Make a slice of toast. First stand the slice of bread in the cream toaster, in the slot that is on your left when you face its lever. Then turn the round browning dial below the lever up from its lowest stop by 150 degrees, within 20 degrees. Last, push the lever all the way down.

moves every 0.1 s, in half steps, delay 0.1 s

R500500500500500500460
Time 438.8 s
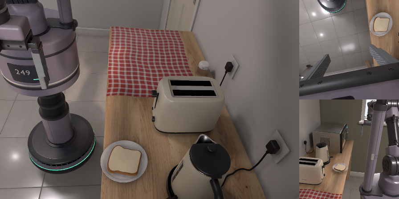C544 R437589349500600500600500510110e409512423

R506506500501500498460
R515516501499502497460
R531532503500504496500
R551548507499504491460
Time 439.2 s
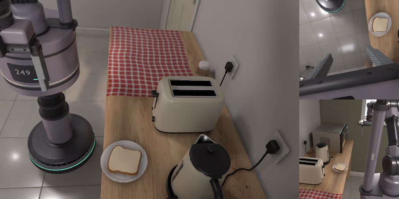C544 R439592349501600500600499509085e409512422

R564562507499506487460
R570570508499508485460
R572570508499506485465
R572572508498506484500
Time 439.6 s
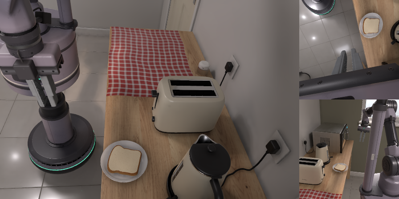C544 R453606350510600500599490504005e413515420

R574572509498508484500
R574570509498508484500
R572570508498508484500
R572570508498506482500
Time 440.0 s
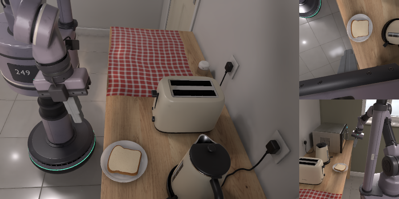C544 R469622352520598499598480499000e420520417

R572570508498506482500
R572572508498508484500
R572572508498508484500
R572570508498508484500
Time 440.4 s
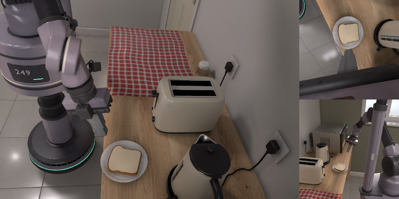C544 R485638354530595497595470494000e427528413

R573570506498508484500
R574570507498508482500
R570568508498506482500
R566562506498506484500
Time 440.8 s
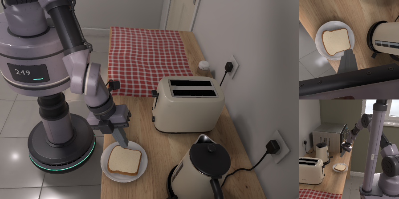C544 R501654356539592495591460488000e436539409

R554550506498506489500
R535534503499504491500
R519518501498502493500
hold
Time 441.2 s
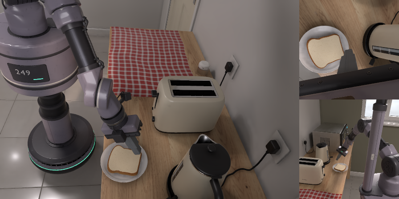C544 R511663357545589493588454486000e442549407

hold
hold
R503500499
R506508500
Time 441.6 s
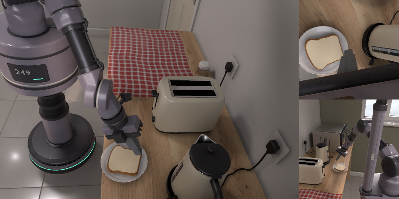C544 R511664357546588492587453486000e442549407

R511520500
R522538500
R528554500
R528560500
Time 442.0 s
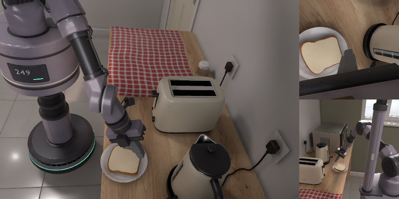C544 R515670357546588493587453486000e444554407

R524556499
R513546501
R500534500
R487524501
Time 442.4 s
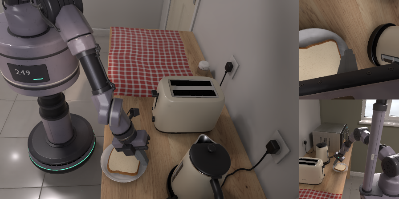C544 R518681357546588493587453486000e448566406

R477516504
R471510504
R466506506
R461502507
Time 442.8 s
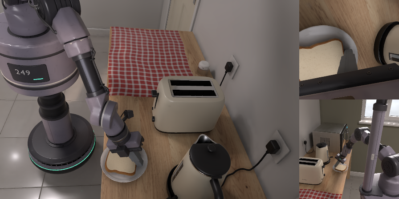C544 R513684358547588492587453486000e447566404

R461500507
R461502507
R462498505500498500500
R470484506503494493500
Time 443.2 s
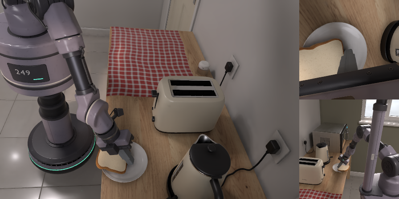C544 R505684359547588492587452486000e443562403

R480468507506492485500
R480458507507488477500
R474456507509484471530
R454462508508482467500
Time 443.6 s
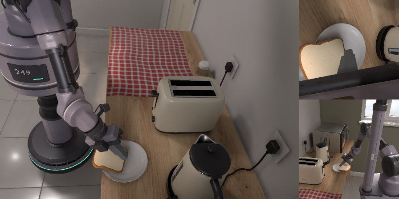C544 R499677361558581498581442490000e437556400

R432474510509482465500
R421480510511484466500
R418484512510484468500
R420486512510482468500
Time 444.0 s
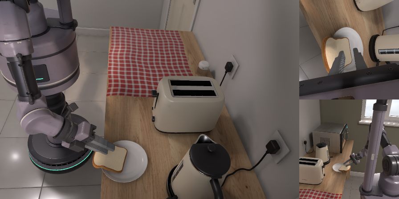C544 R484671363576564511565424495030e422557392

R425490512511482466500
R439502509511482466500
R457518507510482468500
R474532505510482469500
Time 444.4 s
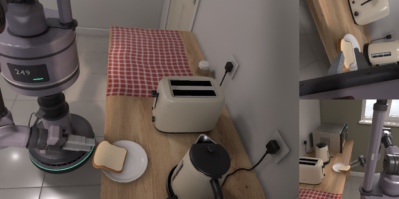C544 R470670365587543524545411497030e406568385

R484538502509484471500
R490530503507488477500
R494520504504494484500
hold
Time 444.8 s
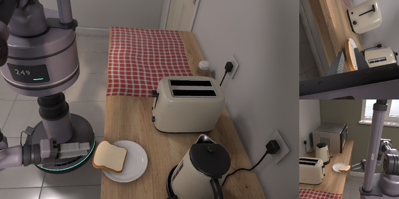C544 R466677365590524536527404496030e400591383

R499504502501500498500
hold
hold
R507502498
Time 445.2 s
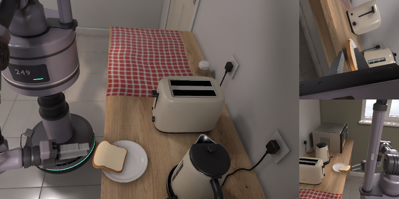C544 R466678365591522536525403496030e400595384

R519506496
R530510494500498500500
R537512493
R536510495
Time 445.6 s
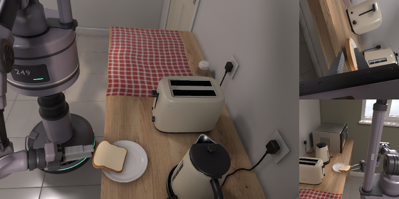C544 R471679364590522537525403496030e402598384

R529508496
R519504496
R510504497
R505502498
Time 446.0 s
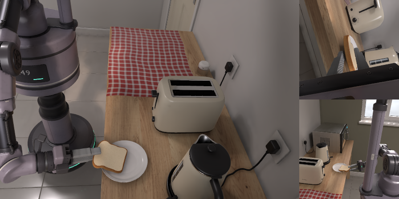C544 R477681364590522537525403496030e406602386

hold
hold
R500500500500500500480
hold
hold
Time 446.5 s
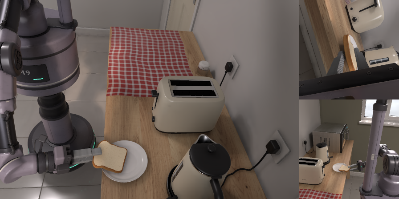C544 R477681363590522537525403496030e407602386

hold
hold
hold
R502496501500500504500
R504490500502500511500
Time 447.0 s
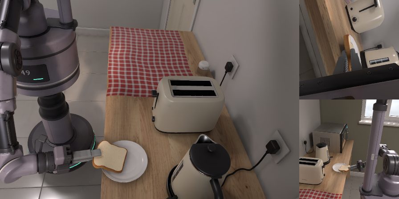C544 R477681364590522537525403496011e407602386

R507482498503500520500
R509474499504500529500
R511468500506500534500
R511466498505500536500
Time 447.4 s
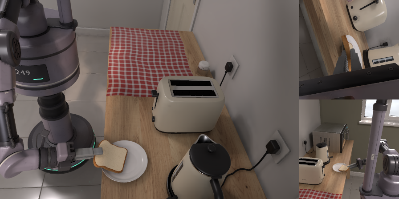C544 R479677363586534537539408494011e409589384

R513464499505498536500
R514460497505498536500
R519454496505498536500
R522450498505498536500
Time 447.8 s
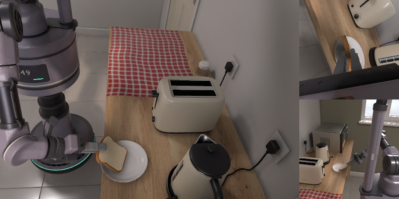C544 R481669363574555539562423490011e416572387

R525448497505498536500
R530446494505498536500
R543444493504500534500
R552448494504500529500
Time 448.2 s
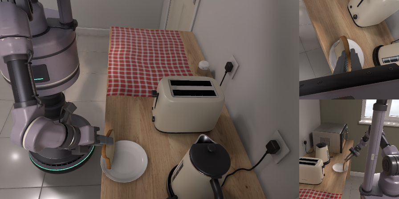C544 R487658362556571542581443488010e424561392

R543458495505500521500
R530472494503500514500
R516488498
hold
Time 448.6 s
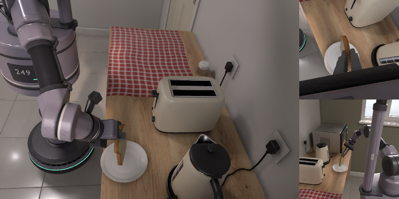C544 R496648361543579544590459486010e431563395

R502500501
hold
hold
R504488506502504501500
